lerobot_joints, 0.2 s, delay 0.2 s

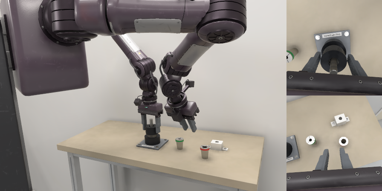R joints 85 44 -112 114 -46 -37 -46, 495 -116 132, 50 12 -86, 24 -97 0, 27. L joints 105 10 -147 93 -36 12 -172, 474 113 75, 0 0 -100, -27 96 0, 67. Torso joints 877. Base. Camera -98 -751 434, 52 83 -19, 84 -54 -7
{"right_j1.pos": 85.1, "right_j2.pos": 44.0, "right_j3.pos": -112.1, "right_j4.pos": 113.9, "right_j5.pos": -45.6, "right_j6.pos": -37.1, "right_j7.pos": -45.9, "right_grip.pos": 24, "left_j1.pos": 105.4, "left_j2.pos": 9.7, "left_j3.pos": -146.7, "left_j4.pos": 93.3, "left_j5.pos": -35.6, "left_j6.pos": 12.4, "left_j7.pos": -172.3, "left_grip.pos": 61, "t1.pos": 877.0, "forward.pos": 0.0, "left.pos": 0.0, "turn_left.pos": 0.0}

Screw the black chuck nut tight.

{"right_j1.pos": 85.2, "right_j2.pos": 43.9, "right_j3.pos": -112.0, "right_j4.pos": 113.9, "right_j5.pos": -45.8, "right_j6.pos": -37.1, "right_j7.pos": -45.7, "right_grip.pos": 24, "left_j1.pos": 100.1, "left_j2.pos": 16.0, "left_j3.pos": -137.3, "left_j4.pos": 91.8, "left_j5.pos": -45.2, "left_j6.pos": 8.0, "left_j7.pos": -150.2, "left_grip.pos": 61, "t1.pos": 876.3, "forward.pos": -0.1, "left.pos": -0.1, "turn_left.pos": 0.0}
